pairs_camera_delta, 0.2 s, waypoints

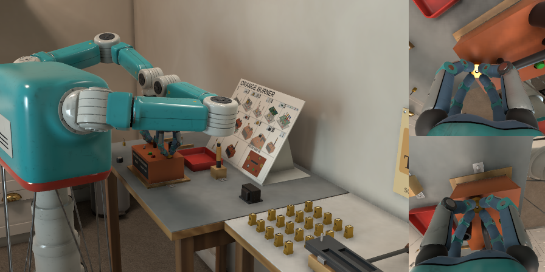R -115 50 1636, 0 95 30, -87 -15 48, 13, tips 0 -12 121, 14 0 122, 0 14 122, -14 0 122. L -179 10 1764, 0 95 30, 67 23 -71, 13, tips 0 12 121, 14 0 122, 0 -14 121, -14 0 121. Base. Camera 638, 0 -95 -30

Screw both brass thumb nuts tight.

R: position x=+1 y=+0 z=+0 rotation rx=-0.4 ry=+1.3 rz=+0.0 grip=+25 thumb thumb_x=+0 thumb_y=-15 thumb_z=+2 index index_x=+12 index_y=+0 index_z=+2 middle middle_x=+0 middle_y=+12 middle_z=+2 ring ring_x=-13 ring_y=+0 ring_z=+2 | L: position x=+1 y=+0 z=+0 rotation rx=-0.1 ry=+0.5 rz=+0.1 grip=+33 thumb thumb_x=+0 thumb_y=+19 thumb_z=+2 index index_x=+17 index_y=+0 index_z=+1 middle middle_x=+0 middle_y=-17 middle_z=+2 ring ring_x=-16 ring_y=+0 ring_z=+2 | base forward=+0 left=+0 turn_left=+0.1
